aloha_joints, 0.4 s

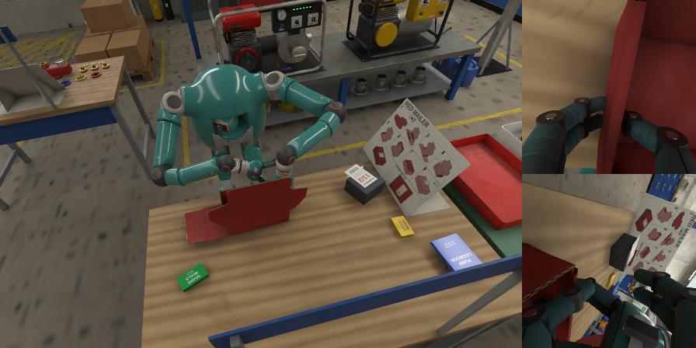R joints 73 35 -51 112 59 -40 -21, 457 154 913, 20 90 -39, -32 44 84, 44, tips 0 -25 143, 12 36 146, -12 36 146. L joints 96 61 -70 102 -91 80 -17, 514 139 843, 3 -11 -99, 17 -98 12, 4, tips 0 11 143, 12 -9 145, -12 -11 146. Torso joints 407. Base. Camera 1245 -23 1812, -67 8 -73, 20 98 -8
[1.681, 1.058, -1.227, 1.781, -1.592, 1.392, -0.299, 0.03, 0.000, 0.011, 0.143, 0.012, -0.009, 0.145, -0.012, -0.011, 0.146, 1.267, 0.613, -0.893, 1.957, 1.027, -0.695, -0.362, 0.35, 0.000, -0.025, 0.143, 0.012, 0.036, 0.146, -0.012, 0.036, 0.146, 0.407, 0.000, 0.000, 0.000]

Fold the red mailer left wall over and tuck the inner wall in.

[1.682, 1.057, -1.223, 1.778, -1.587, 1.390, -0.302, 0.00, 0.000, -0.010, 0.132, 0.012, 0.003, 0.141, -0.012, 0.003, 0.140, 1.245, 0.606, -0.911, 1.930, 1.040, -0.677, -0.383, 0.71, 0.000, -0.071, 0.142, 0.012, 0.036, 0.146, -0.012, 0.037, 0.146, 0.406, 0.000, 0.000, 0.000]
